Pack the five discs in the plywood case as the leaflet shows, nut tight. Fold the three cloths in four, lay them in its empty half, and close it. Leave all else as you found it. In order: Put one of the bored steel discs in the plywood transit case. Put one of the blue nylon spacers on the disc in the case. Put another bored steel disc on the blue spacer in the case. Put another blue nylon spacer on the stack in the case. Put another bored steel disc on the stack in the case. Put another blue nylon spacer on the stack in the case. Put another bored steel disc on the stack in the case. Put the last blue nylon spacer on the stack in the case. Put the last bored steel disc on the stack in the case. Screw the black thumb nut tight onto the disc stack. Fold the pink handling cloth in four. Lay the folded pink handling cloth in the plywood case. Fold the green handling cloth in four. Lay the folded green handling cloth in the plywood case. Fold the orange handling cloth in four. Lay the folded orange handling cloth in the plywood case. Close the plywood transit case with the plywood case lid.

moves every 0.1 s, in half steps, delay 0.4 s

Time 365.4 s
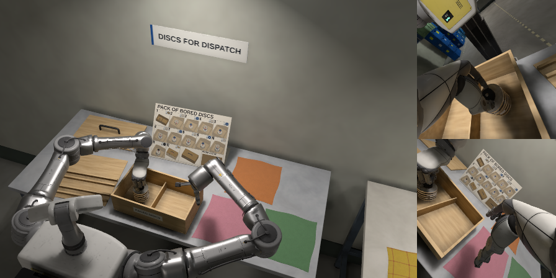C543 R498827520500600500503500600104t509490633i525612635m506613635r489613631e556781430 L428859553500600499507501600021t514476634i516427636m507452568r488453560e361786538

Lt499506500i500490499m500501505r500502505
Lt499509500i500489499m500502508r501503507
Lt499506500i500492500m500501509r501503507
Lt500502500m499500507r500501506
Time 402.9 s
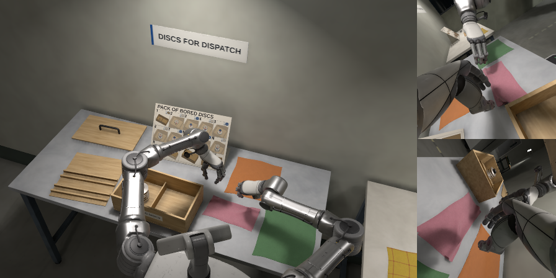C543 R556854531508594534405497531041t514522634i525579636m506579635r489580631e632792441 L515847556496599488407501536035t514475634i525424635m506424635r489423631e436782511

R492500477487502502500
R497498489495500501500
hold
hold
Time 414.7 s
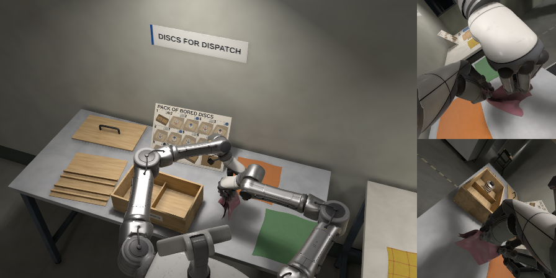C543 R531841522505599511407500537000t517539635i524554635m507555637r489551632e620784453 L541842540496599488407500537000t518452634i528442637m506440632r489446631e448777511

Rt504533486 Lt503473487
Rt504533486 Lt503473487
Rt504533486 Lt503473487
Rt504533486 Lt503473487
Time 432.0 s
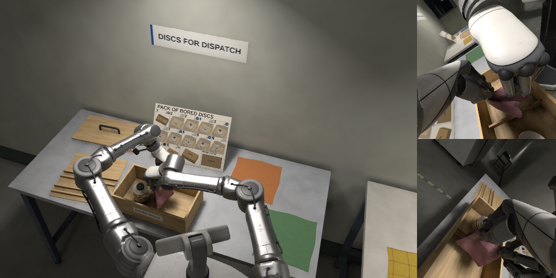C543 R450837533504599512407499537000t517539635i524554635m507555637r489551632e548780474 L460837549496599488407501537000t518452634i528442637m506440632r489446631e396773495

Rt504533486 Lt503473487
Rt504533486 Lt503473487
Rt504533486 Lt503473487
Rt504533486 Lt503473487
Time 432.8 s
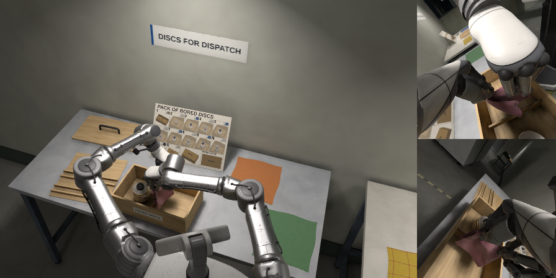C543 R450837533504599512407499537000t517539635i524554635m507555637r489551632e548780474 L460837549496599488407501537000t518452634i528442637m506440632r489446631e396773495

Rt504533486 Lt503473487
Rt504533486 Lt503473487
Rt504533486 Lt503473487
Rt504533486 Lt503473487
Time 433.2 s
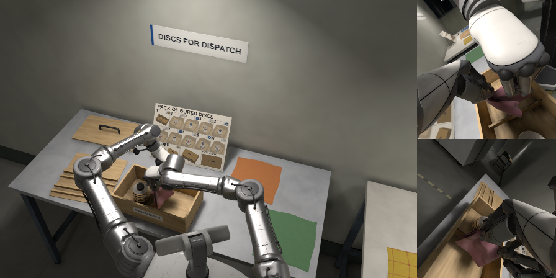C543 R450837533504599512407499537000t517539635i524554635m507555637r489551632e548780474 L460837549496599488407501537000t518452634i528442637m506440632r489446631e396773495

Rt504533486 Lt503473487
Rt504533486 Lt503473487
Rt504533486 Lt503473487
Rt504533486 Lt503473487
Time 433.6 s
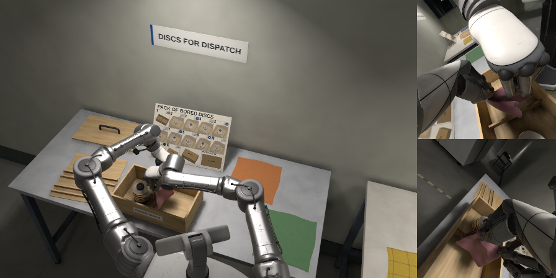C543 R450837533504599512407499537000t517539635i524554635m507555637r489551632e548780474 L460837549496599488407501537000t518452634i528442637m506440632r489446631e396773495

Rt504533486 Lt503473487
Rt504533486 Lt503473487
Rt504533486 Lt503473487
Rt504533486 Lt503473487
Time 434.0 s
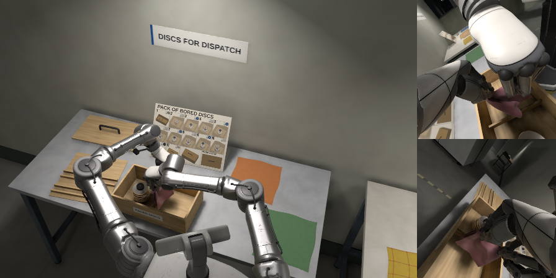C543 R450837533504599512407499537000t517539635i524554635m507555637r489551632e548780474 L460837549496599488407501537000t518452634i528442637m506440632r489446631e396773495

Rt504533486 Lt503473487
Rt504533486 Lt503473487
Rt504533486 Lt503473487
Rt504533486 Lt503473487
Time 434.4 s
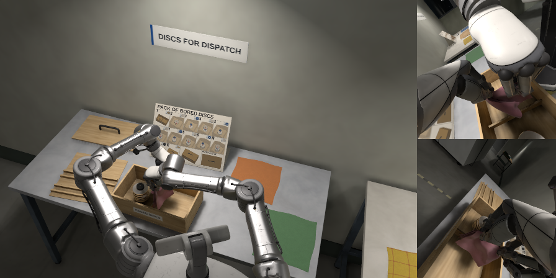C543 R450837533504599512407499537000t517539635i524554635m507555637r489551632e548780474 L460837549496599488407501537000t518452634i528442637m506440632r489446631e396773495

Rt504533486 Lt503473487
Rt504533486 Lt503473487
Rt504533486 Lt503473487
Rt504533486 Lt503473487
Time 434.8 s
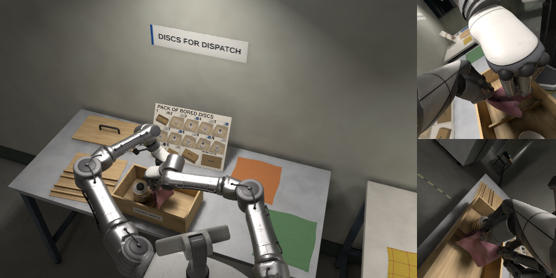C543 R450837533504599512407499537000t517539635i524554635m507555637r489551632e548780474 L460837549496599488407501537000t518452634i528442637m506440632r489446631e396773495

Rt504533486 Lt503473487
Rt504533486 Lt503473487
Rt504533486 Lt503473487
Rt504533486 Lt503473487
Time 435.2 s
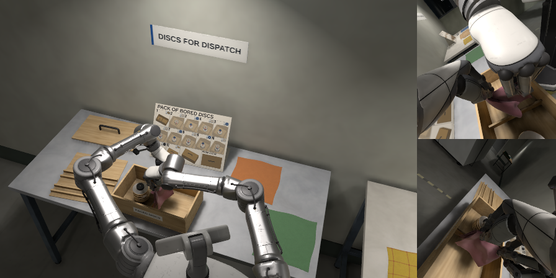C543 R450837533504599512407499537000t517539635i524554635m507555637r489551632e548780474 L460837549496599488407501537000t518452634i528442637m506440632r489446631e396773495

Rt504533486 Lt503473487
Rt504533486 Lt503473487
Rt504533486 Lt503473487
Rt504533486 Lt503473487
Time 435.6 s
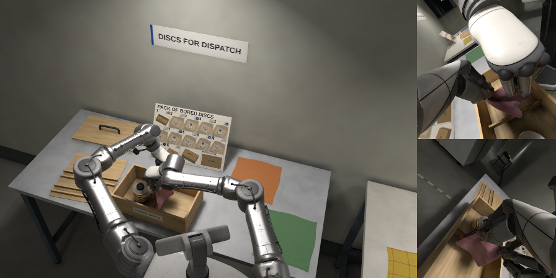C543 R450837533504599512407499537000t517539635i524554635m507555637r489551632e548780474 L460837549496599488407501537000t518452634i528442637m506440632r489446631e396773495

Rt504533486 Lt503473487
Rt504533486 Lt503473487
Rt504533486 Lt503473487
Rt504533486 Lt503473487
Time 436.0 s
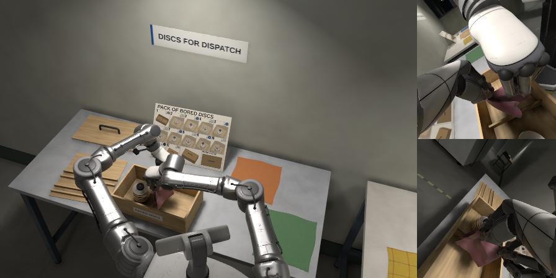C543 R450837533504599512407499537000t517539635i524554635m507555637r489551632e548780474 L460837549496599488407501537000t518452634i528442637m506440632r489446631e396773495

Rt504533486 Lt503473487
Rt504533486 Lt503473487
Rt504533486 Lt503473487
Rt504533486 Lt503473487
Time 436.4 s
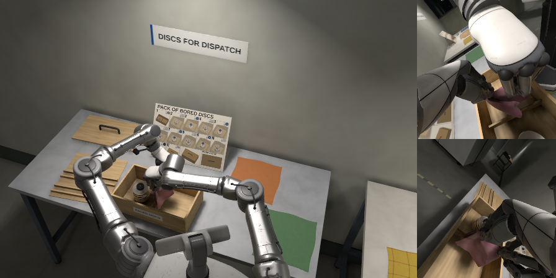C543 R450837533504599512407499537000t517539635i524554635m507555637r489551632e548780474 L460837549496599488407501537000t518452634i528442637m506440632r489446631e396773495

Rt504533486 Lt503473487
Rt504533486 Lt503473487
Rt504533486 Lt503473487
Rt504533486 Lt503473487
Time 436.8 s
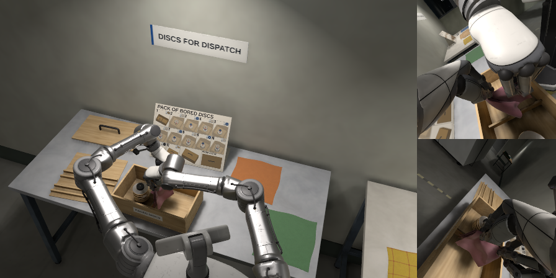C543 R450837533504599512407499537000t517539635i524554635m507555637r489551632e548780474 L460837549496599488407501537000t518452634i528442637m506440632r489446631e396773495

Rt504533486 Lt503473487
R502502497t504533486 L500502496t503473487
R502508497t504533486e491500499 L499508497t503473487
R500518496t504533486e490488497 L499516497t503473487
R500524496t504533486e485486498 L499524497t503473487
R501530494t504533486e488492498 L499530497t503473487
R503532495t504533486e492504498 L500532496t503473487
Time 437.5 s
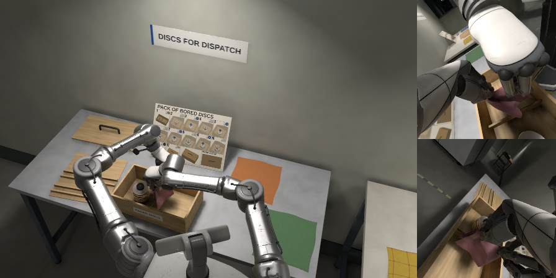C543 R450838533504599512407499537000t517539635i524554635m507555637r489551632e548780474 L460838549496599488407501537000t518452634i528442637m506440632r489446631e396774495

R506530494498500499500t504533486e494516499 L503530495t503473487
R509530492t504533486e497520501 L507528492501500498500t503473487
R513528489499500497500t504533486 L512528491499500497500t503473487
R517528487499500497500t504533486 L516528488500500496500t503473487
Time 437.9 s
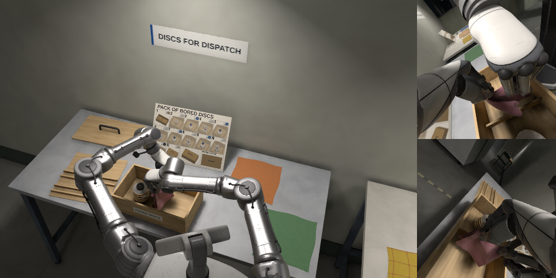C543 R450844532504599512407499537000t517539635i524554635m507555637r489551632e547777474 L460844549496599488407501537000t518452634i528442637m506440632r489446631e396777495

R518526485499500495500t504533486e506522501 L519526488499500495500t503473487
R520526486499500495500t504533486e508528502 L521524487499500495500t503473487
R521524487499500495500t504533486e509518501 L521524487499500495500t503473487
R524524486497500494500t504533486 L521522487499500495500t503473487e510516506
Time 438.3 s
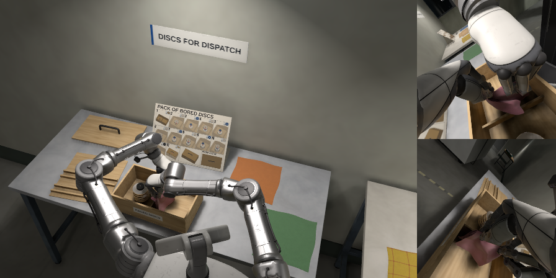C543 R452850531506599511407501537000t517539635i524554635m507555637r489551632e548780474 L462850548498599488407502537000t518452634i528442637m506440632r489446631e396780496

R524522486497500494500t504533486 L524522486499500495500t503473487e512516507
R523520488499500495500t504533486 L523520488499500495500t503473487e513518510
R524524486499500495500t504533486 L523524488499500495500t503473487e513522510
R524522486497500494500t504533486 L523522488499500495500t503473487
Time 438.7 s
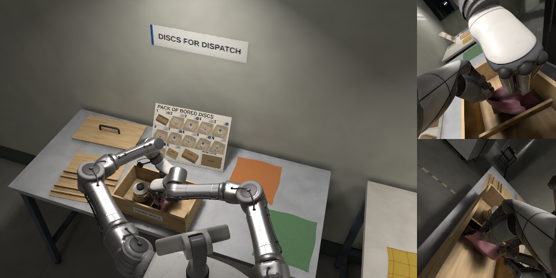C543 R456857529509599510407505537000t517539635i524554635m507555637r489551632e551783474 L466857546501599487407506537000t518452634i528442637m506440632r489446631e397783496

R523522488497500494500t504533486 L521522487499498495500t503473487
R523522488499500495500t504533486 L522522485498498492500t503473487
R524522486499500495500t504533486 L524524486498500492500t503473487
R524524486499500495500t504533486 L523524488499500495500t503473487
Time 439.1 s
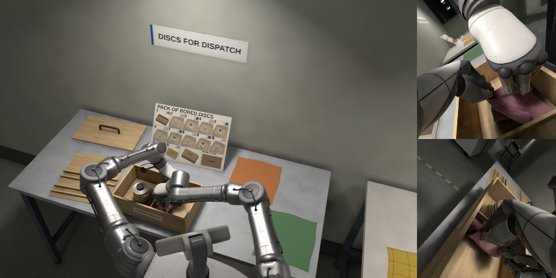C543 R461862527514599508408510537000t517539635i524554635m507555637r489551632e553783474 L471861544505599485408511537000t518452634i528442637m506440632r489446631e399786498

R524524486499500495500t504533486 L523522488499500495500t503473487
R521522487497500494500t504533486 L523522488499500495500t503473487
R521522487497500494500t504533486 L523522488499500495500t503473487
R520522489t504533486 L520522489500500496500t503473487
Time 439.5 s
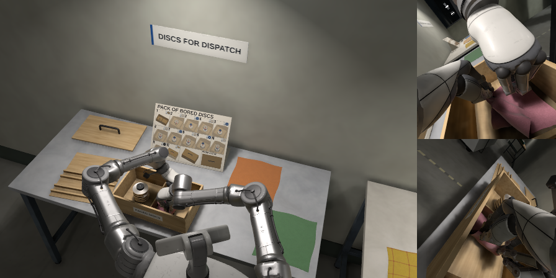C543 R466867525518598507408514537000t517539635i524554635m507555637r489551632e556785475 L476867542510598483408516537000t518452634i528442637m506440632r489446631e400791498

R518516489499500497500t504533486 L515516490500500496500t503473487
R514510492499500497500t504533486 L513510494499500497500t503473487
R507506495t504533486 L507504495t503473487
Rt504533486 Lt503473487
